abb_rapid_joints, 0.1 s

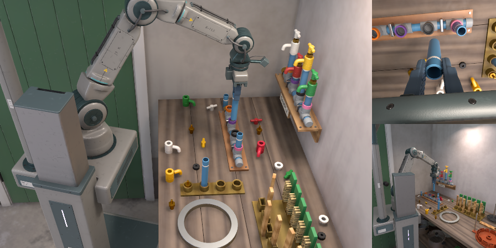R joints 44 30 -25 90 14 62 1, 315 -474 1033, 0 0 -100, -96 -29 1, 22. Torso joints 524. Base. Camera -893 -564 1898, 75 17 -64, 23 -97 1
MoveAbsJ [43.7,30.2,-25.2,90.4,13.6,62.5,1.0], vmax, fine, tool0;
g_MoveTo 22.4;
Set_torso [523.7];
Set_base [0.0,0.0,0.0];

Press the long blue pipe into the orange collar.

MoveAbsJ [39.6,32.7,-24.2,87.1,14.1,63.2,6.5], vmax, fine, tool0;
g_MoveTo 0.9;
